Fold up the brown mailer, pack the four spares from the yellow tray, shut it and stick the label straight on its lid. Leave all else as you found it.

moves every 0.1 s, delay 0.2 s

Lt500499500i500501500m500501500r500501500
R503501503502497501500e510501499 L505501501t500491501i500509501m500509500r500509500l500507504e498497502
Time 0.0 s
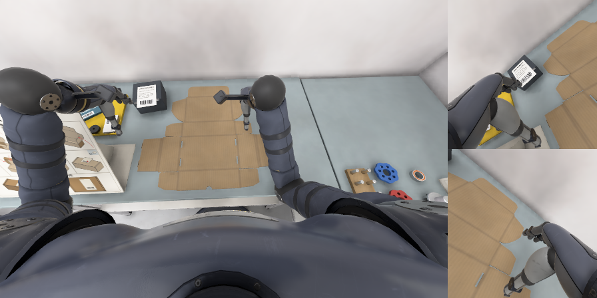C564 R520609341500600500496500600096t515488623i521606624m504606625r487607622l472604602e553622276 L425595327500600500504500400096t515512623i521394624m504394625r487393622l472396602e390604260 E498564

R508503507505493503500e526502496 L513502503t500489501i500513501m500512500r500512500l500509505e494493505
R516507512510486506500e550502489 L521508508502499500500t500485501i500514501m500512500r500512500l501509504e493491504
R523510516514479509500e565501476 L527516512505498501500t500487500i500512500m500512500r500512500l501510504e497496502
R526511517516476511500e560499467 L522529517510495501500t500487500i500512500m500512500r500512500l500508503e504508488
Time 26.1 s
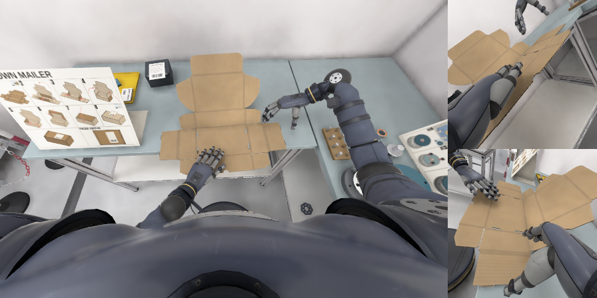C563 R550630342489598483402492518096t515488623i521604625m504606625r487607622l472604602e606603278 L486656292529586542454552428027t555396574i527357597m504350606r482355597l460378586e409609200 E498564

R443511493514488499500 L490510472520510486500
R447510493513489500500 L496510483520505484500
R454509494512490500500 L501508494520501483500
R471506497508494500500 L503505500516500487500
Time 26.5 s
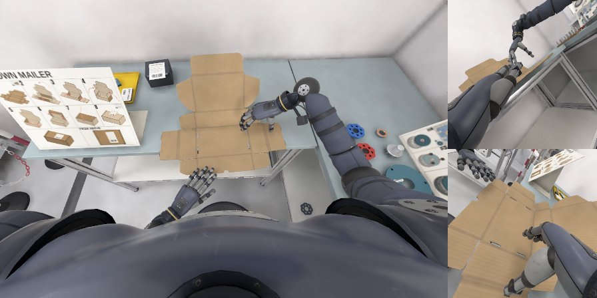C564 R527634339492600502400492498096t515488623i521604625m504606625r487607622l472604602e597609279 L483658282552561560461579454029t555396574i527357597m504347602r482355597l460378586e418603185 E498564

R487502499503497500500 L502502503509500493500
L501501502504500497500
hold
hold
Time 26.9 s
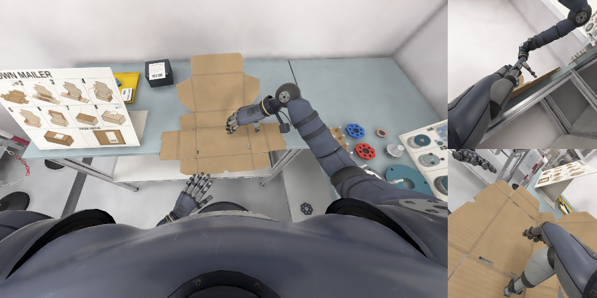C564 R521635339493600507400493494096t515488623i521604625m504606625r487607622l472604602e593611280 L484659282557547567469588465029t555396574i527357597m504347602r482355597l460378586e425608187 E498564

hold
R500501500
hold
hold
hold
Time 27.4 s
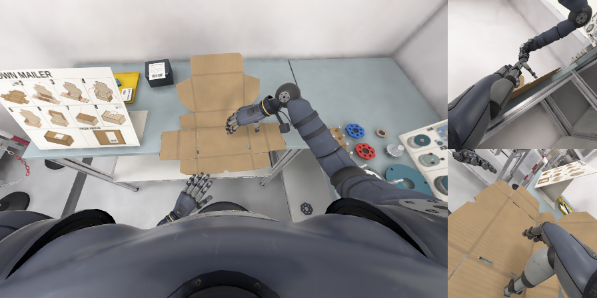C564 R521635339492600506400493494096t515488623i521604625m504606625r487607622l472604602e593611280 L484659282557547567469588464029t555396574i527357597m504347602r482355597l460378586e425608188 E498564

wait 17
Lt501500501i500500501
Lt514512507i497506507m499513511r500504504
Lt523539524i493519517m499553524r501531520l501511509
Lt509568541i490528522m500595503r505581515l507547519
Lt472588544i492527518m502593463r507597476l516577496
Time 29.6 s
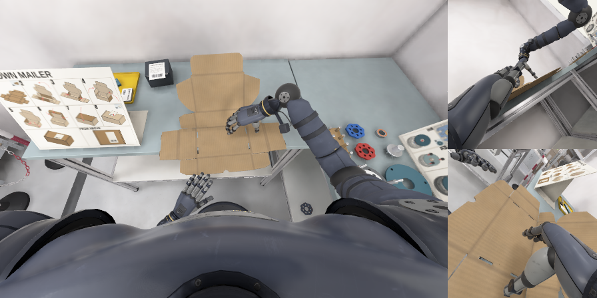C564 R521635339493600506400493494096t515488623i521604625m504606625r487607622l472604602e593611280 L484659282557547567469588464029t568408582i524363605m504364616r482363604l460380588e425608188 E498564

Lt441582528i495521511m503556453r506570449l517569469
Lt447552510l519534460
Lt469526498m501502491r501503480l508506476
Lt489510497m500500495l501500490
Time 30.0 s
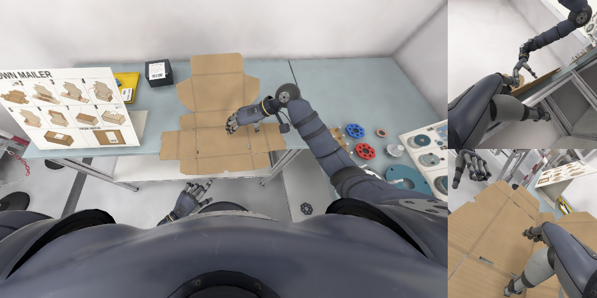C564 R521635339493600506400493494096t515488623i521604625m504606625r487607622l472604602e593611280 L484659282557547567469588464066t522506625i515393623m506456579r490460569l478461567e425608188 E498564

Lm500500496l500500496
Ll500500498
Ll500500498
Ri499502499m500487500r500495501
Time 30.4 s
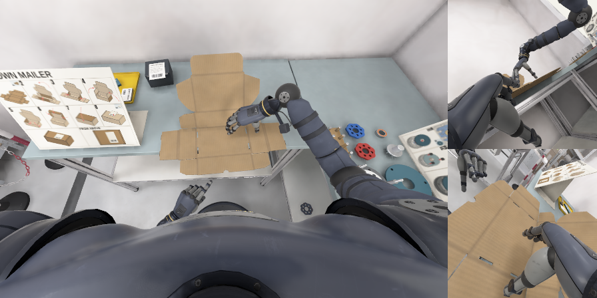C564 R521635339493600506400493494096t515488623i521604625m504606625r487607622l472604602e593611280 L484659282557547567469588464072t515513623i515394623m506456575r490460566l478461561e425608188 E498564

Ri497502499m500461491r500472499l501485506
Ri495502499m501443468r501440477l505454502
Rm502453453r502441452l507437478
Ri497502499m502476459r504465447l506452454
Rl504480458
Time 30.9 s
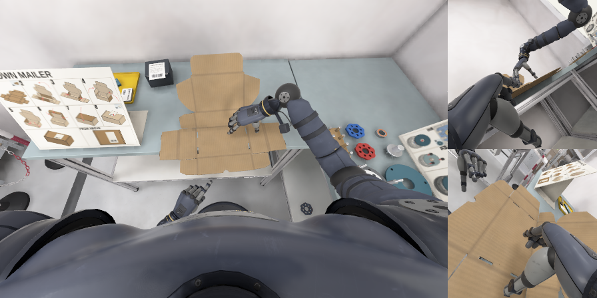C564 R521635339493600506400493494078t515488623i517605624m505556606r486560612l473573609e593611280 L484659282557547567469588464072t515513623i515394623m506456575r490460566l478461559e425608188 E498564

Rl501498479
Rl500501493
Rl500501497
hold
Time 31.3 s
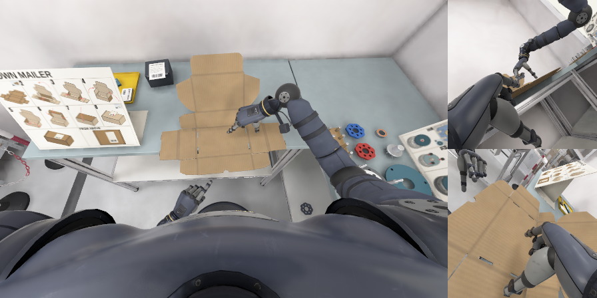C564 R521635339492600506400493494072t515488623i515606624m506543575r490540566l478539561e593611280 L484659282557547567469588464072t515513623i515394623m506456575r490460566l478461559e425608188 E498564

Rt500509501i500496501l501500499 L501501501500500499500
R496501500t500517502i500488502l501500499 L502505503503500497500
R492503500t500516501 L504510507506500495500
R487505500t500512500i500486500 L507517513510500491500
R482507499t500505500i500490500 L510520519513500488500e516531545
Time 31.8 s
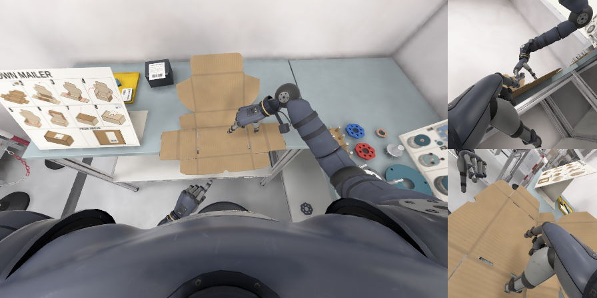C564 R519636339492600506400493494053t515502625i515595626m506543575r490540566l479539560e592611281 L485661284559541569473591469072t515513623i515394623m506456575r490460566l478461559e428611191 E498564

R480508499t500503500i500496500 L511515523511500491500e512526544
R482507500t500503500i500498500 L510508524507500495500
R487504499t500501500 L510502520
R494502499 L507499516
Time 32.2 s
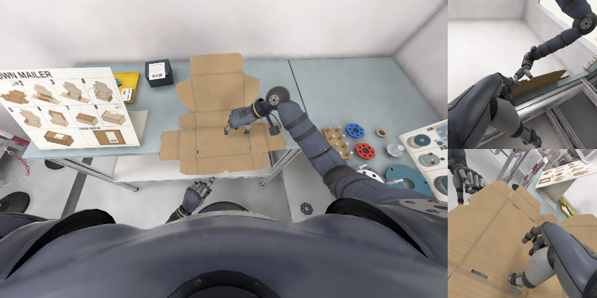C564 R512639338493600506400493494043t515507624i515587626m506543575r490540566l479539560e587613281 L489666292563523574485597483072t515513623i515394623m506456574r490460566l478461559e435622208 E498564

L504499509
hold
R500502500
R500504500
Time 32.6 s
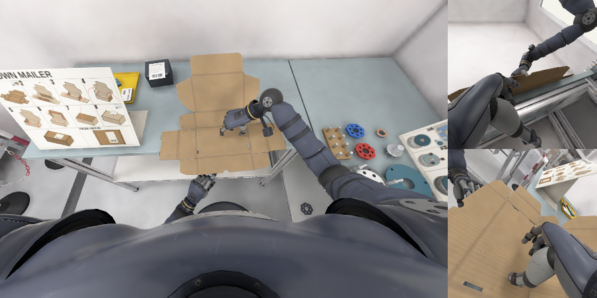C564 R510640338493600506400493494042t515508624i515586625m506543575r490540566l479539560e586614282 L491666298563521574486598484072t515513623i515394623m506456574r490460566l478461559e436624212 E498564

R500508500 L500500500
R500512500
R500515499
R500516499 L500499500
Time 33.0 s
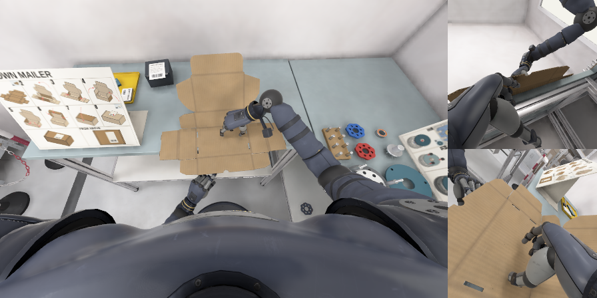C564 R510643338492599506400493494042t515508624i515586625m506543575r490540566l479539560e585614281 L491666298563521574486598484072t515513623i515394623m506456574r490460566l478461559e436624211 E498564

R501518500 L500495500
R502519501 L500488500498499501500e491495488
R503519501 L500478502496496503500e485489478
R503519500t501503501 L500469503494494505500
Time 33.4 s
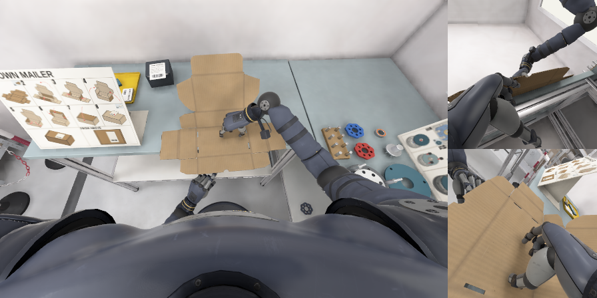C563 R509644339494600508400495494044t514506624i515586625m506543575r490540566l479539560e585614283 L492665298563521575486598484072t515513623i515394623m506456574r490460566l478461559e434623210 E498564

L500466507490491507500
L500466512487489509500i500493498
Rt501504502 L502469515484487510500i500490497
L503473517481486510500i500487496
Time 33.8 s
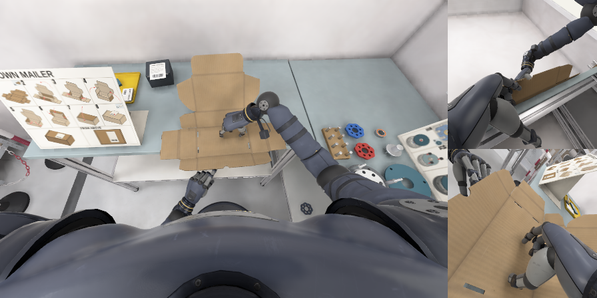C563 R509644340496600508400496494044t514506623i515586625m506543575r490540566l479539560e585614283 L491651300550540577478592467068t515513623i516403626m506456574r490460566l478461559e431615196 E498564

Rt502505502 L503478518479486510500i500486495
L503482518478488510500i499486494
L502487518476490510500i499489495
L501491519475492509500e515514517
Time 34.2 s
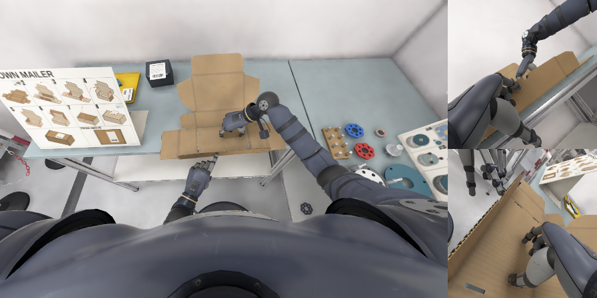C563 R509644340496600508400496494043t514507625i515586625m506543575r490540566l479539560e585614283 L491643305529565570475576440071t515513623i516396624m506456574r490460566l478461559e440610188 E498564

L501493519475493508500i499492496e512523531
Rt503505500 L500495518475495507500e515525539
L500498515481497505500e517520535
L501501510488498503500i498494497e513511523
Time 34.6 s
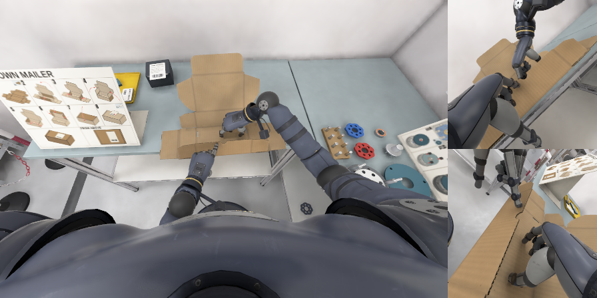C563 R509643340496600508400497494043t514507625i515586625m506543575r490540566l479539560e585614283 L490639311511591540475542412073t515513623i516393623m506456574r490460566l478461559e446618199 E498564

L501503504499500501500
L500504498509501498500i499496498
L499508492518503495500
L499510488524505493500i500499499
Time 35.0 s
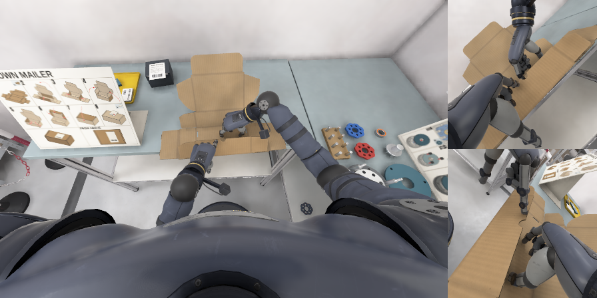C563 R509643339496600508400496494042t515508624i515586625m506543575r490540566l479539560e585614283 L490638311509593536476537410074t515513623i514390622m506456574r490460566l478461559e446619200 E498564

L499513486526508491500i500499500
Rt503505501 L500516485527510490500i499500500
L498519484524512490500i500501500e486494494
Rt504505501 L492519483517515491500i500503501e464501508
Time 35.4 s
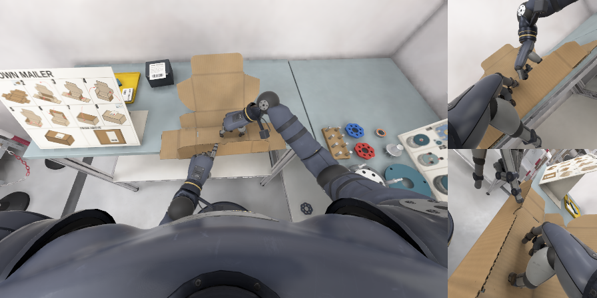C563 R509643340496600508400496494042t515507624i515586625m506543575r490540566l479539560e585614283 L491641306526568568475573437075t515513623i515390622m506456574r490460566l478461559e440610188 E498564

L482516483507516495500i500504502e446499513
L472507483491515503500i500506502
Rt503505501 L466498483479514510500i499507503
L464493485475512512500i499507503
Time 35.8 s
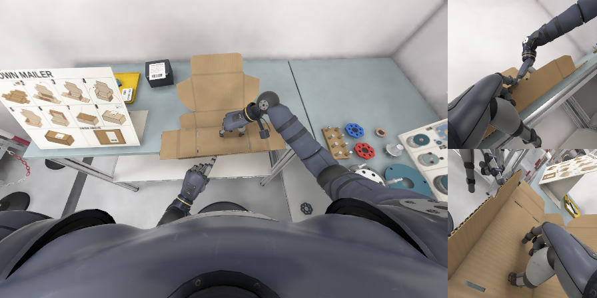C563 R509643340496600508400496494042t515508624i515586625m506543575r490540566l479539560e585614283 L486646298545556570470583453075t515513623i516388621m506456574r490460566l478461559e418607191 E498564

L465491489476510512500i500501501
Rt504506501 L462491495476507512500
L456491501476505512500
Rt504507501 L460493503480503511500
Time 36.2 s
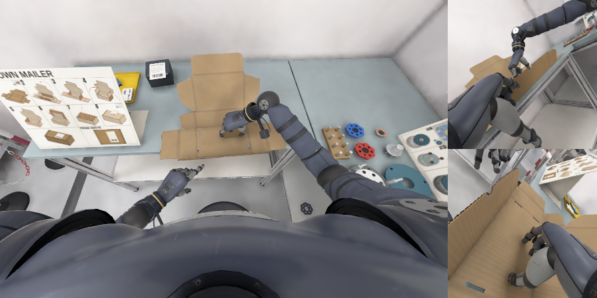C563 R510643340496600508400496494043t515507624i515586625m506543575r490540566l479539560e585614283 L470643290542583537448555435072t515513623i515395624m506456574r490460566l478461559e380586209 E498564

L473496504486502508500e475455539
Rt503508501 L485498504492501504500e488474522
Le496490508
L499500502499500501500
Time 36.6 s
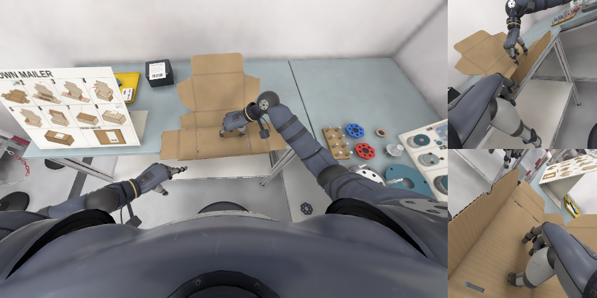C563 R510643340496600508400497494042t516507624i515586625m506543575r490540566l479539560e585614283 L454640289531595511439528426071t515513623i515396624m506456574r490460566l478461559e366565227 E498564

L500501502
hold
Rt503508501
hold
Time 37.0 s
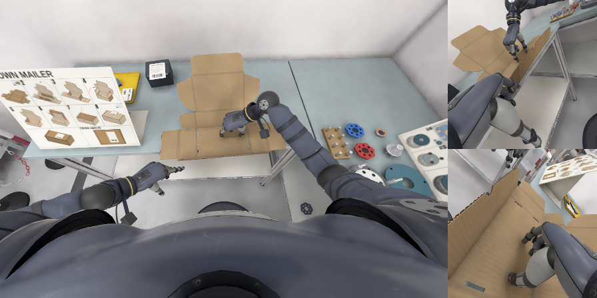C563 R510643340496600508400497494042t516508624i515586625m506543575r490540566l479539560e585614283 L454640289530595510439527426071t515513623i515396624m506456574r490460566l478461559e366565228 E498564

hold
L501501505
L501502505
hold
L500501503
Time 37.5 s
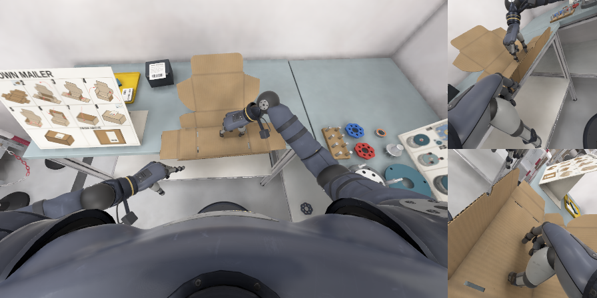C563 R510643340496600508400497494042t515508624i515586625m506543575r490540566l479539560e585614283 L454641289530595510439527426071t515513623i515396624m506456574r490460566l478461559e366565228 E498564

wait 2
Le501502497
Le502505492
Le504507489
Rt504509501 Le505508488
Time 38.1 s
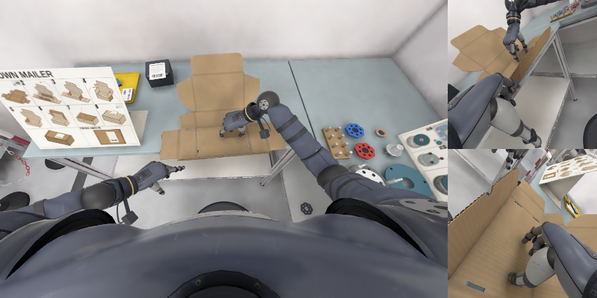C563 R510643340496600508400497494042t515508624i515586625m506543575r490540566l479539560e585614283 L454640289530595510439527426071t515513623i515396624m506456574r490460566l478461559e366566227 E498564

Le505509487
Le506510487
Le508512484
Le510514482
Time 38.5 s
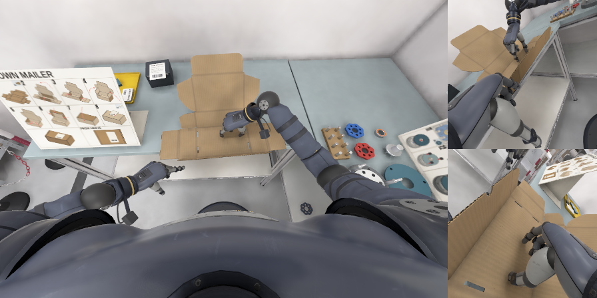C563 R510643340496600508400497494042t515508624i515586625m506543575r490540566l479539560e585614283 L454641289530595510439527426071t515513623i515396624m506456574r490460566l478461559e368570221 E498564

Rt503508500 Le511515481
Le509511487
hold
hold
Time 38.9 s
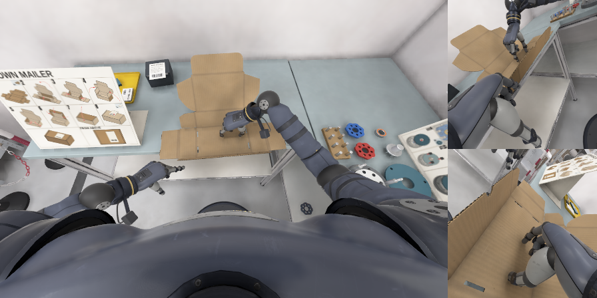C563 R510643340496600508400497494041t515508624i515586625m506543575r490540566l479539560e585614283 L454640289530595510439527426071t515513623i515396624m506456574r490460566l478461559e373576214 E498564

L500501503499499499500
L500499501496495498500
L499498499492491497500
L499497503489488497500
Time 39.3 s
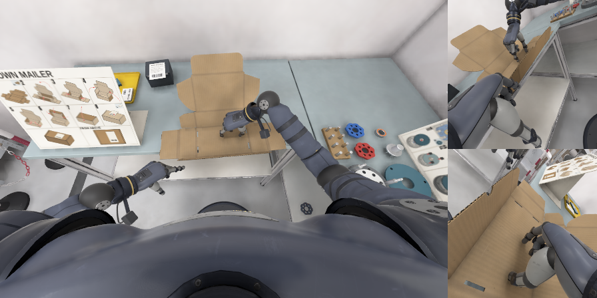C563 R510643340496600508400497494041t516508624i515586625m506543575r490540566l479539560e585614283 L454640289531595510440527425071t515513623i515396624m506456574r490460566l478461559e374576212 E498564

L500496512489488497500
L501496524493492498500e512526507
L502498534e506527522
Rt504508501 L505498538e505527530
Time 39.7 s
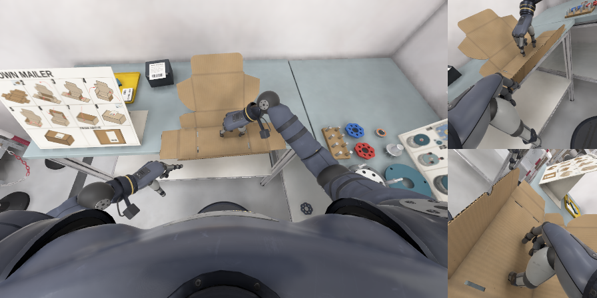C563 R510644340496600508400496494041t515508624i515586625m506543575r490540566l479539560e585614283 L454638293535594501456517412071t515513623i515397624m506456574r490460566l478461559e379585209 E498564

L510497537i500497499e509529531
L519497532i500496498e517533529
L527499526i500495498
L533500514i500495498
